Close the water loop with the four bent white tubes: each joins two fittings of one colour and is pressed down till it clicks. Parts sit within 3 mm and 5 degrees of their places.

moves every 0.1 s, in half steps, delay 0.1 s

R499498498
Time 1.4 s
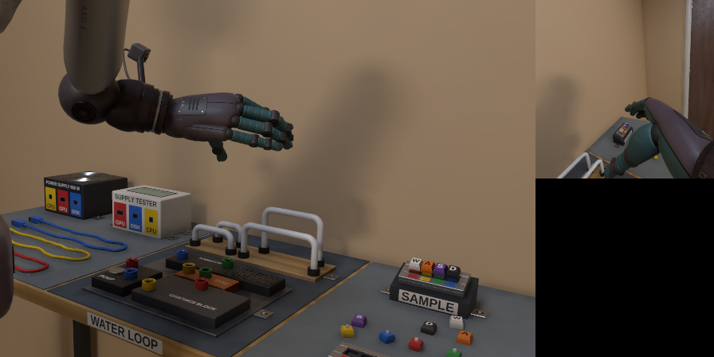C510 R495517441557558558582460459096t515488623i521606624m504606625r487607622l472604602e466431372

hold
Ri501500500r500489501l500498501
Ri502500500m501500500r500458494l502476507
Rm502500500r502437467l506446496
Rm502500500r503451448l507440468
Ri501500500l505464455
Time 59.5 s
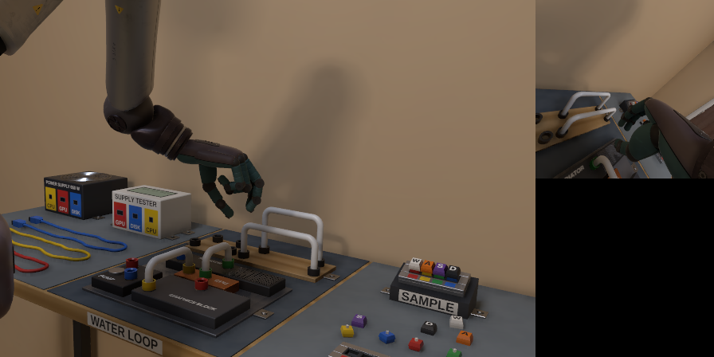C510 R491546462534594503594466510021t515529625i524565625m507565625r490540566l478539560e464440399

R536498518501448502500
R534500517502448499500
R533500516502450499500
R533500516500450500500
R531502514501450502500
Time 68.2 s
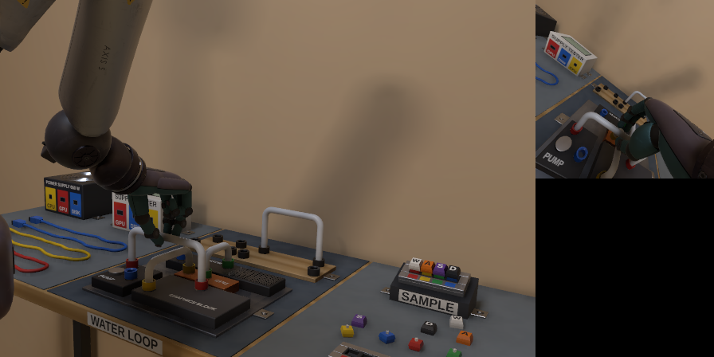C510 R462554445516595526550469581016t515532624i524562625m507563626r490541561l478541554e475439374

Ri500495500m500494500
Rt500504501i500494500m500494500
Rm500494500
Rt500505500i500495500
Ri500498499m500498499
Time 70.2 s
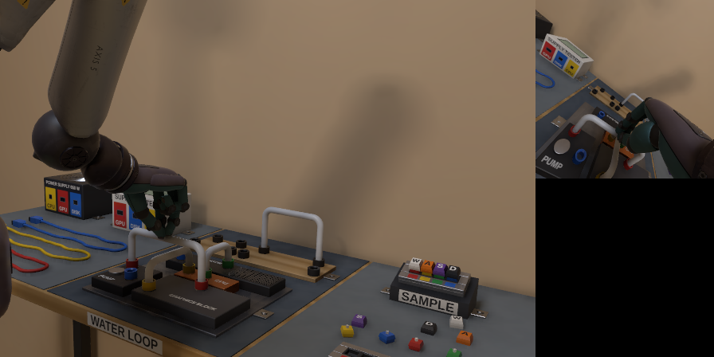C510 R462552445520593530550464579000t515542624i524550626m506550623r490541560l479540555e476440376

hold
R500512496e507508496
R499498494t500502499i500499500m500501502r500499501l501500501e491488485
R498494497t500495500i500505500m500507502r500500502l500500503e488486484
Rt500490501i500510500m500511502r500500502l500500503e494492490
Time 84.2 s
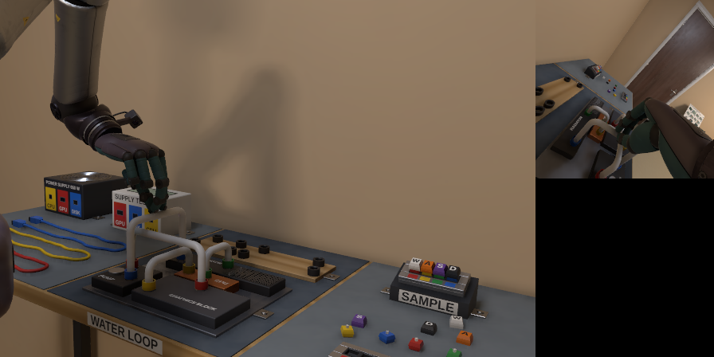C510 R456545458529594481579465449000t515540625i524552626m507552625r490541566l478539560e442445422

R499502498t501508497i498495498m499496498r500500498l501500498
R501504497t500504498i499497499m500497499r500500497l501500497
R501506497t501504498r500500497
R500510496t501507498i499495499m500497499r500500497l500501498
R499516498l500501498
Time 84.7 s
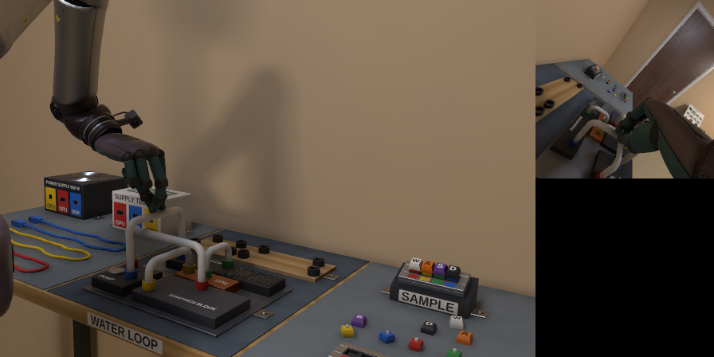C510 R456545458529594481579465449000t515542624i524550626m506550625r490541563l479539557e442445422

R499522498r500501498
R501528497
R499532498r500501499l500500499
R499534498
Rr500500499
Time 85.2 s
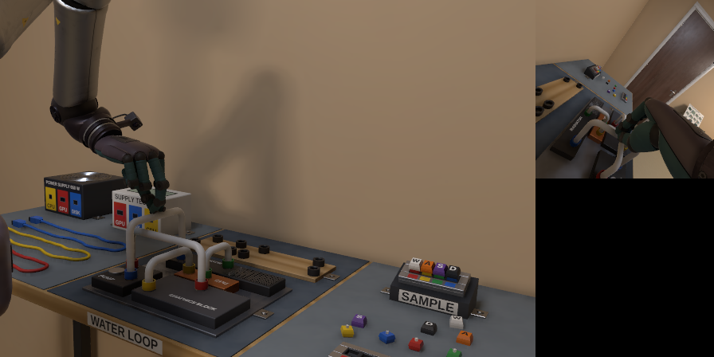C510 R456546457530593480578464449000t515542624i524549625m506552624r490541561l478540555e442446423

hold
hold
R496514498t501504498i499498499m500496500
R496500498t501498499i501507501m500501501r500500502l501500502
R499496498t501491500i501510501m500507501l501499504
Rt500490501i501513501m500509501
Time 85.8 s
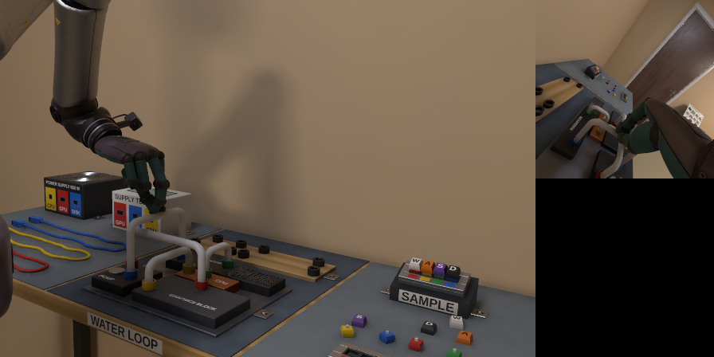C510 R456546458530593480578464449000t515541623i524551626m507554624r490541561l479540555e442446423

R501500495t500492501i501514500m500508501r500500502l500499503
R505506492i500507499m500503501r500500502l500500502
R505512492i499500499r500500502
R508516493r500500502
R504512495
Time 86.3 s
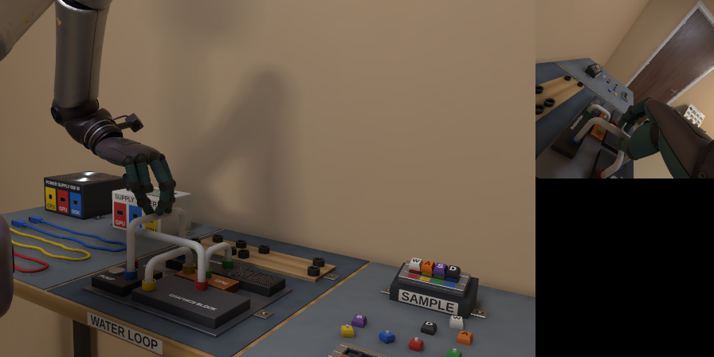C510 R456547457529594481579465449015t515532624i524563625m507562625r490541564l479539559e442446422

Rr500499501
R500502496r500499501
Rt500505500i500495500m500494500
hold
R501500497t500505500i500495500m500494500
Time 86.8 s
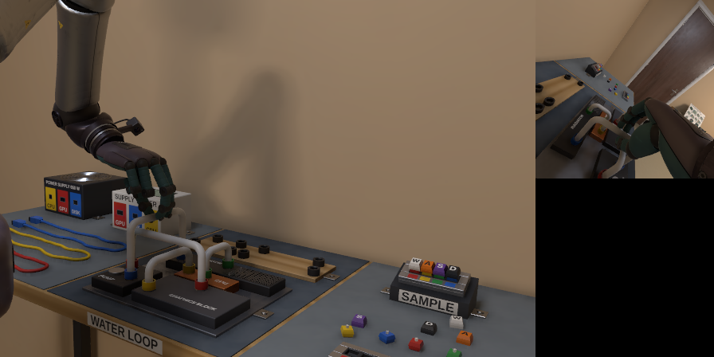C510 R457549457529594481579465449013t515533624i524561626m507561626r490540566l479539559e443447423

Rt500502499i500499499m499498498
Rt500506498i499498499m499497498r500500498l500500498
Rr500500497
Rr500500497l501500497
Rr500500497
R499498498
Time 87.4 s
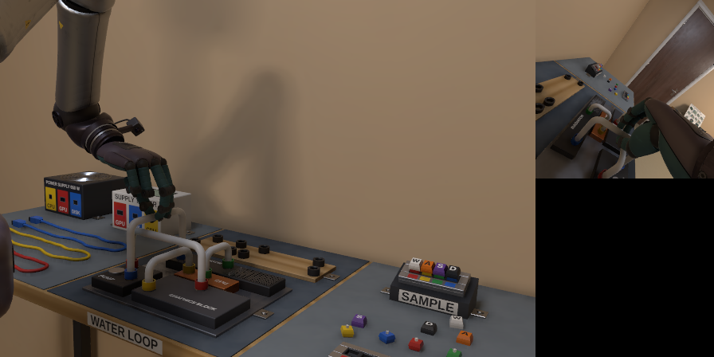C510 R457549457529594481579465449009t515535624i523559626m506559626r490540563l479539557e443447423

R499494498t501505499r500501498l500501498
R499490498
hold
hold
R501494497
hold
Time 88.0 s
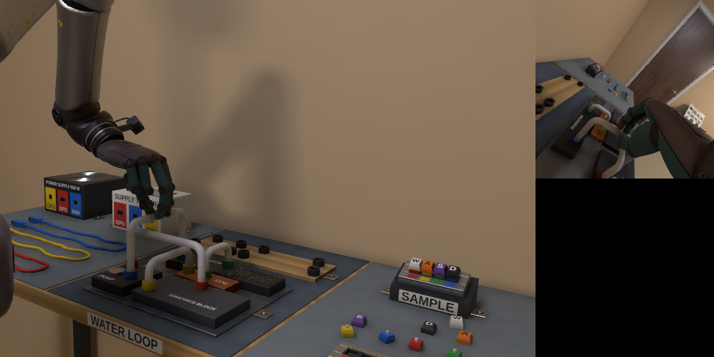C510 R457548457529594481579465449009t515535625i523559625m506558626r490541560l479540555e443446422

Rt500506498i500497499m500496499r500501499
hold
Rt500505499i500498500m500498499
R501500497t500502500i499500500m500500499r500499500
Rt500499500i500502500m500502500r500499501
R500502496t500497500i500504500m500504500
R498500497t500495500i500506500m500506500
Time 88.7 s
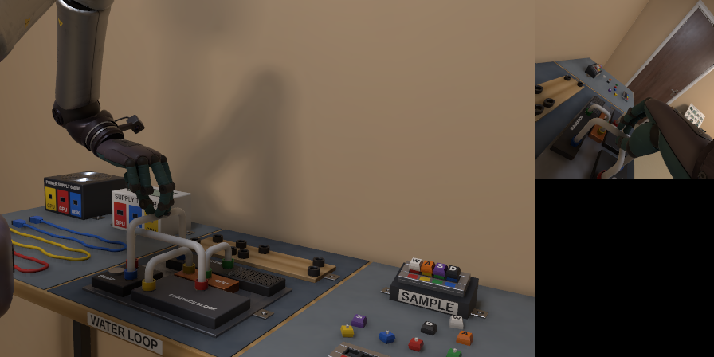C510 R457548457529594481579465449009t515534625i523558625m506558625r490541560l479540554e443446422

R495490499t500484499i500516500m500516500r500500502l500500502
R492474502t500485499i500515500m500516500r500500504l500499504
R489458504m500511500r500500504
R485446506
R483434507i501501500r500500502l500500501
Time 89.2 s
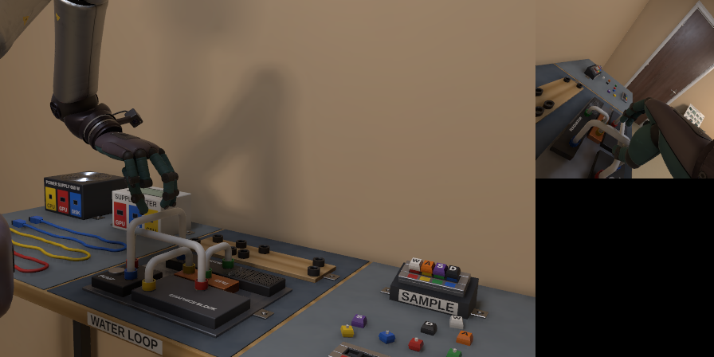C510 R456544458529594481579465449044t515517624i523576625m506577625r491541564l479539558e442445421

R481420511l500500501
R478404513
R473394514
R475398513e468460466
R478410511e461464470
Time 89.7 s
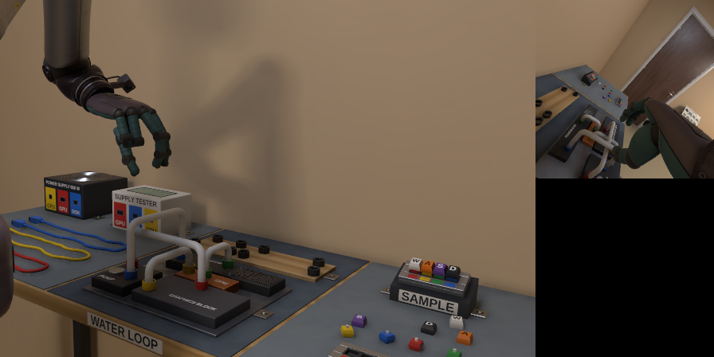C510 R451527460529594481579465449045t515516624i524576625m506577625r491541566l478539559e439438416

R485434506e466474478
R490454503
hold
R497488499
hold
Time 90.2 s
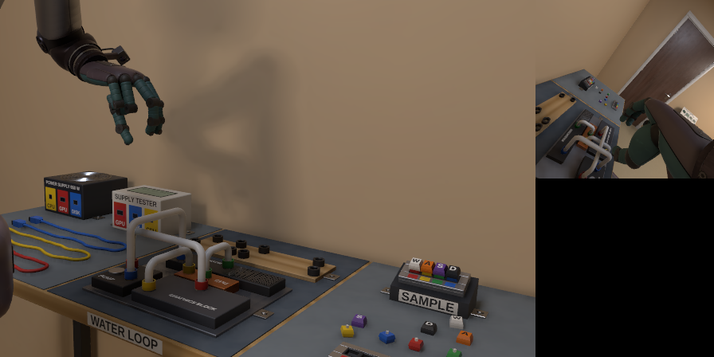C510 R449516462529594481579465449045t515516624i524576625m506577625r491541566l478539559e433433411

hold
hold
hold
hold
hold
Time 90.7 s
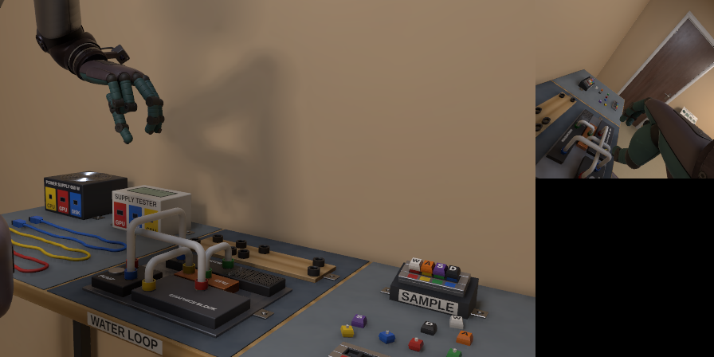C510 R449516462529594481579465449045t515516624i524576625m506577625r491541566l478539559e433433411

hold
hold
hold
hold
hold
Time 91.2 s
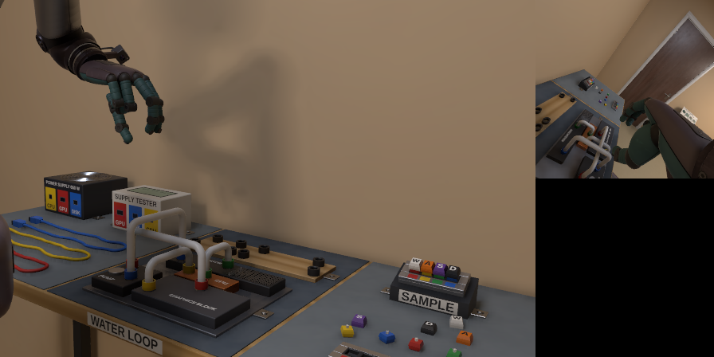C510 R449516462529594481579465449045t515516624i524576625m506577625r491541566l478539559e433433411

done
